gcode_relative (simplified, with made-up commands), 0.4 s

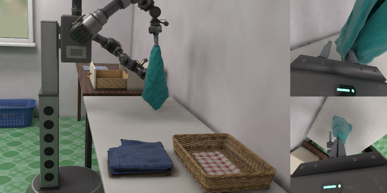R 572 -10 468, 12 -1 -99, -58 -81 -7, 2. L 597 53 215, 67 -66 -34, -70 -71 0, 44. Base. Camera -23 -2166 666, 24 94 -24, 97 -23 6

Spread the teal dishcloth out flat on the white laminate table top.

T1 G91 G1 X0.0 Y0.0 Z0.0 A0.0 B0.0 C0.0 S2.6
T2 G91 G1 X-3.4 Y4.1 Z-9.7 A0.0 B0.0 C0.0 S43.9
